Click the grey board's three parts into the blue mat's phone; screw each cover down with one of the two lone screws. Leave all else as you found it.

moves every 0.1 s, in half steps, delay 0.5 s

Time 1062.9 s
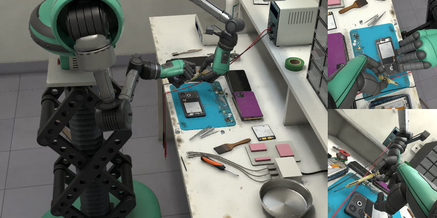C536 R521762661560579515577439519016t517525606i517568607m506544574r490541566l479539560e463730563 L534761669441568544486438577004t516461624i524443625m506442625r490457556l478458551e496683711

hold
L498502500
L498504500
L498504500
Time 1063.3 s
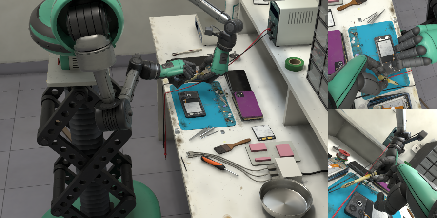C536 R521762661560579515577439519016t517525606i517568607m506544574r490541566l479539560e463730563 L533762670441568544486438577004t516461624i524443625m506442625r490457556l478458551e496684712

L498502500
hold
Lt499489496i498505499m500506497
L500500500
hold
L502496500
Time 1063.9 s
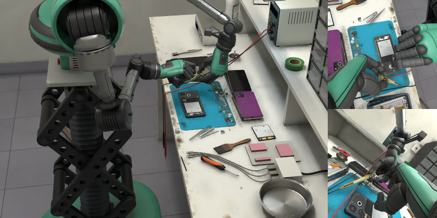C536 R521762661560579515577439519016t517525606i517568607m506544574r490541566l479539560e463730563 L533763670441568544486438577004t516461624i524443625m506442625r490457556l478458551e496684712

L502492498
L504488492
L507486488
hold
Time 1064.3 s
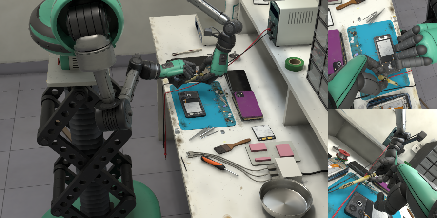C536 R521762661560579515577439519016t517525606i517568607m506544574r490541566l479539560e463730563 L532763671441568544486438577005t515461623i524442625m506442625r490457556l478458551e496684712

hold
L500500500
hold
R500498496500498500500 L500496498
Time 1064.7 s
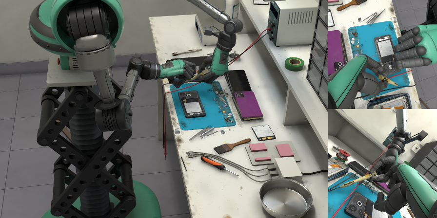C536 R521762661560579515577439519016t517525606i517568607m506544574r490541566l479539560e463730563 L533761670441568544486438577005t515461623i523442625m506441625r490457556l478458551e496684711

R505500480500494500500 L499482488
R510500458500488500500 L497466474498500498500
R515500433500480500500 L490452463486504491500
R522500413500474500500 L482444461475510483500e480476547
R536504406500470500500 L477454471467514474500
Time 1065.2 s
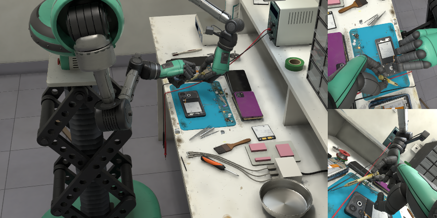C536 R521762660560579515576439520016t517525606i517568607m506544574r490541566l479539560e463730563 L534760669441568544486438577005t515461623i523442625m506441625r490457556l478458551e497684711

R550510406500468500500e541432384 L475470485465516470500
R568516415500466500500 L472478495465516468500
R577520427500466500500 L470478497466516466500
R575520443502472500500 L468480495465516468500t501490497i499506498
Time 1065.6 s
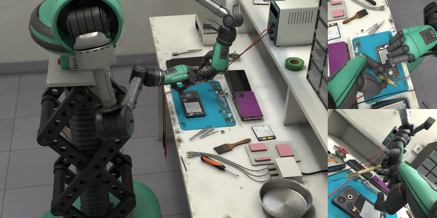C536 R524763647557579523573439530016t517525606i517568607m506544574r490541566l479539560e466726545 L532751662447576539485447583005t515461623i523442625m506441625r490457556l478458551e495680716

R564518459502478500500 L468482493467518468500
R545512474500484500500 L466488492468518466500
R529508483500490500500 L466492490468518466500
R512504491500494500500 L466500488472518465500
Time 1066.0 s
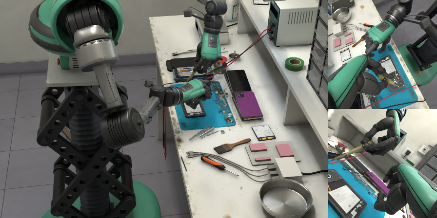C536 R537766630550579536563439547016t517525606i517568607m506544574r490541566l479539560e474712525 L527746659472593522486474595005t515461623i523442625m506441625r490457556l478458551e483679731

L467506484474518463500
L467512482476520463500
L469516481476520461500
R500500502 L471520481476520461500
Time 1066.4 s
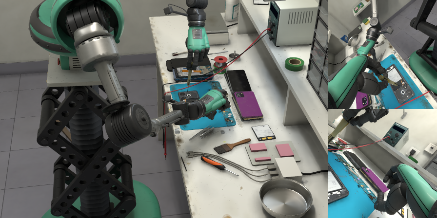C536 R547770623545579542557438554016t517525606i517568607m506544574r490541566l479539560e477709522 L521744656498600500496500600005t515462624i524443625m506442625r490457556l478458551e468679740

L475520481478520463500
L481522477483516469500
L487526473489512477500
L493526476493508488500
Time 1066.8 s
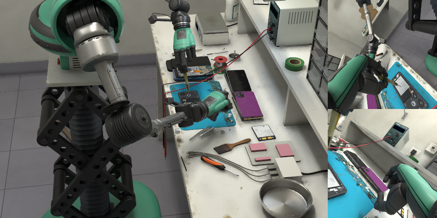C536 R547770623544579543556438555016t517525606i517568607m506544574r490541566l479539560e477709522 L515746651525595480512518598005t515462624i524443625m506442625r490457556l478458551e457680745

L497522484
L498512492
L500504498e506498500
L500500500e506494500
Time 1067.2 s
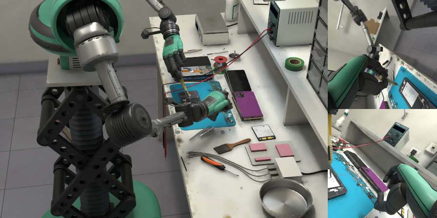C536 R547770623544579543556438555016t517525606i517568607m506544574r490541566l479539560e477709522 L511750646542583464528525592005t515462624i524443625m506442625r490457556l478458551e451684745

L500500500500500498500
hold
hold
L498502506
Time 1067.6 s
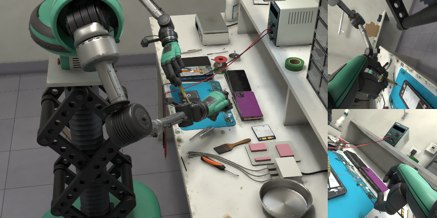C536 R547770623544579543556438555016t517525606i517568607m506544574r490541566l479539560e477709522 L511753644543582462530526592005t515462624i524443625m506442625r490457556l478458551e452686744

L498508510
L498510508
L500508502
hold
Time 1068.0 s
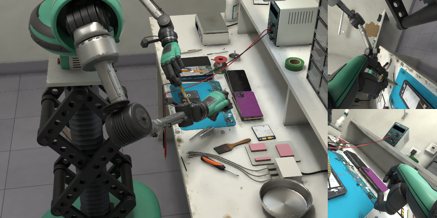C536 R548770623544579543556438555016t517525606i517568607m506544574r490541566l479539560e477709522 L511753644544582462530526592005t515462624i524443625m506442625r490457556l478458551e452686744

L500502500
hold
hold
hold
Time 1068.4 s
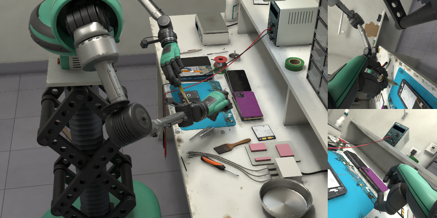C536 R547770623544579543556438555016t517525606i517568607m506544574r490541566l479539560e477709522 L511755645544582462530526592005t515462624i524443625m506442625r490457556l478458551e452686744

hold
hold
hold
L500500500
L500502500
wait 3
L500500500
hold
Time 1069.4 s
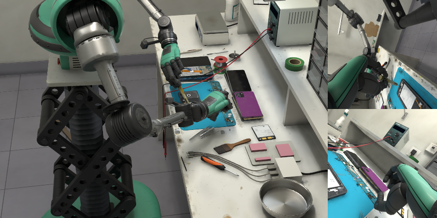C536 R548770623544579543556438555016t517525606i517568607m506544574r490541566l479539560e477709522 L511755645544582462530526592005t515462624i524443625m506442625r490457556l478458551e452687744

hold
L500500500
L500502500
hold
hold
Lt502489496m500506498
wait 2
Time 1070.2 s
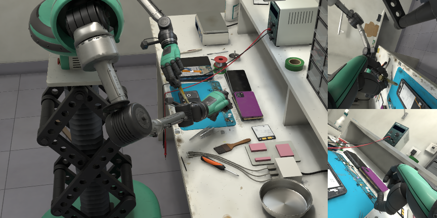C536 R548770623544579543556438555016t517525606i517568607m506544574r490541566l479539560e477709522 L511756645544582462530526592005t515462624i524443625m506442625r490457556l478458551e452687743

L500500500
hold
hold
hold
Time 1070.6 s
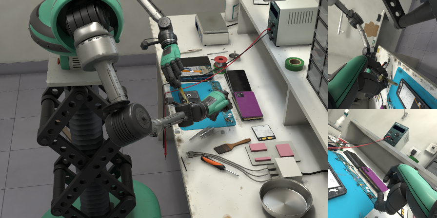C536 R548770623544579543556438555016t517525606i517568607m506544574r490541566l479539560e477709522 L511756645544582462530526592005t516462624i524442625m506442625r490457556l478458551e452687743

hold
hold
L500496500
L500494500t500490497m500505498
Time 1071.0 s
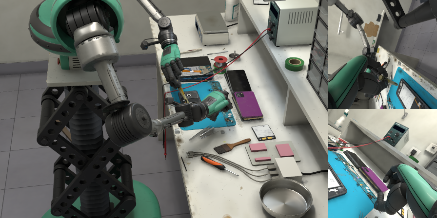C536 R547770623544579543556438555016t517525606i517568607m506544574r490541566l479539560e477709522 L511756645544582462530526592005t516462624i524442625m506442625r490457556l478458551e452687743

L500494500
hold
hold
hold
L502498498502500502500t501491497i499505498
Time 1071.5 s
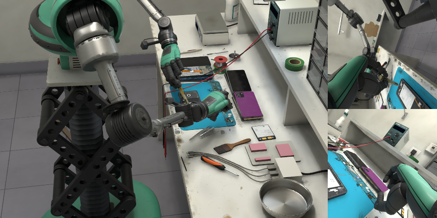C536 R548770623544579543556438555016t517525606i517568607m506544574r490541566l479539560e477709522 L511756645544582462530526592005t516462624i524442625m506442625r490457556l478458551e452687744

L506494496506500506500t501492497m500504498
L515484487511500515500i499504498
L525474479517498523500
L535470472521492531500t501490496i499505498m500505497
L544474466524484539500t501489496i498506498
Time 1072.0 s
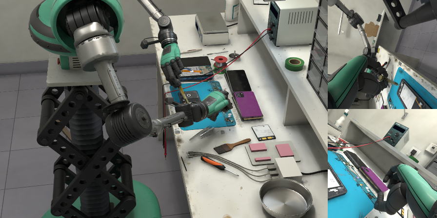C536 R547770623544579543556438555016t517525606i517568607m506544574r490541566l479539560e477709522 L511755645544582462530526592005t515462624i524443625m506442625r490457556l478458551e452686744

L544480464524468541500
L540484466520454539500m499506498e570490463
L529490471515436533500e539506472
L519494479511422525500e503538478
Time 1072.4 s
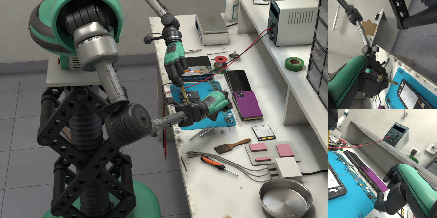C536 R547770623544579543556438555016t517525606i517568607m506544574r490541566l479539560e477709522 L514752642533590471527521594005t516462624i524442625m506442625r490457556l478458551e463685741

L509496484505414514500e481550485
L504498492502410506500
L500498494500410502500
L498498494500408500500
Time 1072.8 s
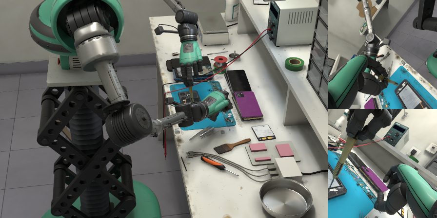C536 R548770623544579543557438555016t517525606i517568607m506544574r490541566l479539560e477709522 L523749636510599492497508600005t516462623i523442625m506442624r490457556l478458551e477685733

L498498494500408498500
L498500496500410498500
L498500498500410498500e507558432
L498500498500410500500
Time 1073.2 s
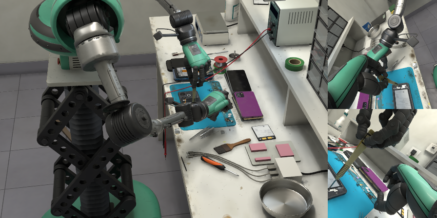C536 R547770623544579543556438555016t517525606i517568607m506544574r490541566l479539560e477709522 L524748633502600500438501578005t516462623i523442625m506442625r490457556l478458551e473695729

L498502496500410500500t500490497
L498506496500412500500e508544408
L498506498502426500500
L498506500502444502500
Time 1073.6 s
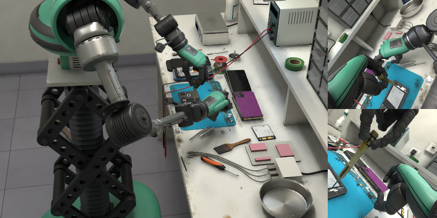C536 R547770623544579543556438555016t517525606i517568607m506544574r490541566l479539560e477709522 L525748632502600500403502523005t516462623i523442625m506442625r490457556l478458551e473708717

L498506500500468502500e490520457
L498504502500488502500
hold
hold
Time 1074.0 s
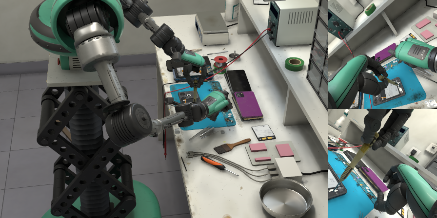C536 R548770623544579543556438555016t517525606i517568607m506544574r490541566l479539560e477709522 L525748632502600501408502460005t515462624i523442625m506442625r490457556l478458551e475717699

hold
hold
hold
L498500500t499489496i499506498
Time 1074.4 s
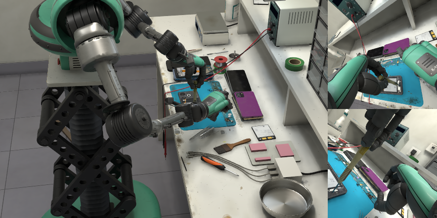C536 R547770623544579543556438555016t517525606i517568607m506544574r490541566l479539560e477709522 L525749632501600501419501442005t515462624i523442625m506442625r490457556l478458551e473719694

hold
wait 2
R496498494500508500500 L500500502502506500500
R491498488500518500500 L498500502502512500500
R485500483500526500500 L498500504502514500500
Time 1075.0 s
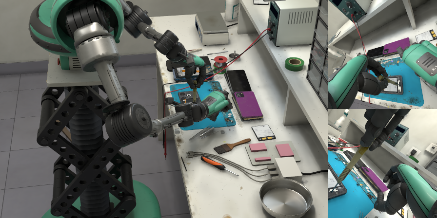C536 R548770623544579543556438555016t517525606i517568607m506544574r490541566l479539560e477709522 L525749632500600502418501442005t515462624i523442625m506442625r490457556l478458551e473719694

R481500481500530500500 L498500504500516500500
R479500479500534500500 L498502504500516500500
R479502479500536500500 L500504504502514500500
R479504481500536500500 L500506502502514500500
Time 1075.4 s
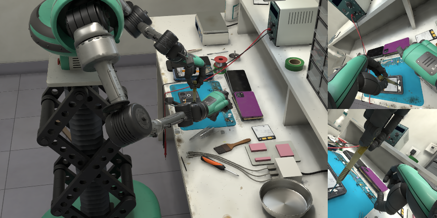C536 R547769622546579541559438552016t517525606i517568607m506544574r490541566l479539560e476709522 L525749632500600502417502445005t515462624i523442625m506442625r490457556l478458551e473719695

R481504483500536500500 L498504502500514500500
R481504483498534500500 L498502502500510500500
R483504487498530500500
R486502491500524500500
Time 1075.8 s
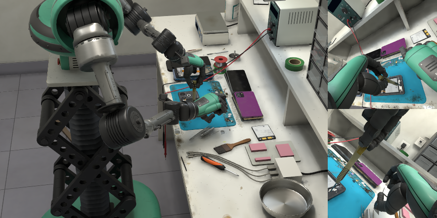C536 R543769617554579530569438537016t517525606i517568607m506544574r490541566l479539560e471712522 L524750633501600503411502455005t515462624i523442625m506442625r490457556l478458551e473718699

R492502494500516500500
hold
hold
hold
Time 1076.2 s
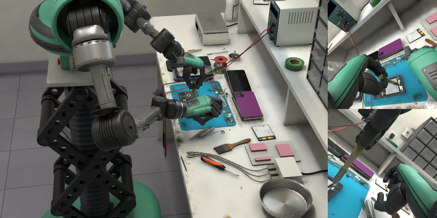C536 R540770613560579515577439519016t517525606i517568607m506544574r490541566l479539560e465716526 L524751633501600503407502462005t515462624i523442625m506442625r490457556l478458551e472717702

hold
hold
L502500504
L504500506
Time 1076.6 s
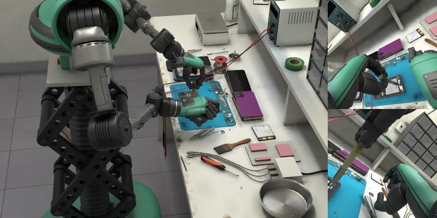C536 R538771612561579509578439511016t517525606i517568607m506544574r490541566l479539560e464718528 L524751633501600503407502462005t515462624i523442625m506442625r490457556l478458551e472717702

hold
hold
hold
hold
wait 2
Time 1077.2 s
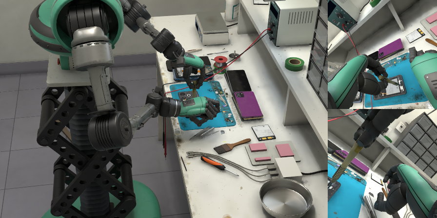C536 R538771612561579509578439512016t517525606i517568607m506544574r490541566l479539560e464718528 L525751634501600504407502462005t515462624i523442625m506442625r490457556l478458551e472717702

L498498498
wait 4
L500500502
hold
hold
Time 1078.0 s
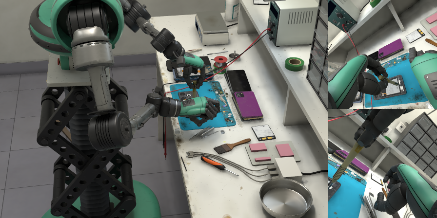C536 R538771612561579509578439512016t517525606i517568607m506544574r490541566l479539560e464718528 L524750633501600503407502462005t515462624i523442625m506442625r490457556l478458551e472717702

hold
L500500500
L500502500
hold
L500502500
hold
Lt501489496i499505498
hold
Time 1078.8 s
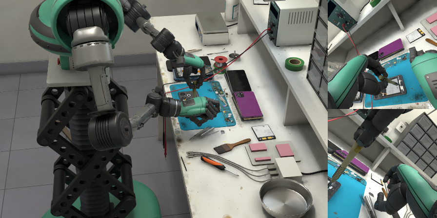C536 R538771612561579509578439512016t517525606i517568607m506544574r490541566l479539560e464718528 L525751634501600503407502462005t515462624i523442625m506442625r490457556l478458551e472717702

hold
hold
hold
hold
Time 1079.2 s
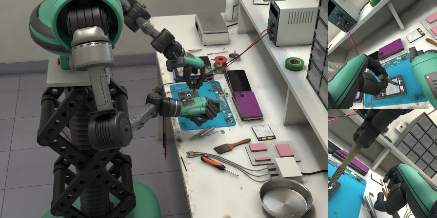C536 R538771612561579509578439512016t517525606i517568607m506544574r490541566l479539560e464718528 L525751634501600503407502462004t515462624i523442625m506442625r490457556l478458551e472717702

hold
hold
hold
hold
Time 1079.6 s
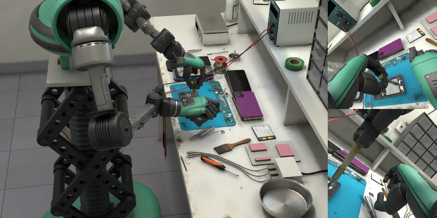C536 R538771612561579509578439512016t517525606i517568607m506544574r490541566l479539560e464718528 L525751634501600503407502462004t515461624i523442625m506442625r490457556l478458551e472717702

hold
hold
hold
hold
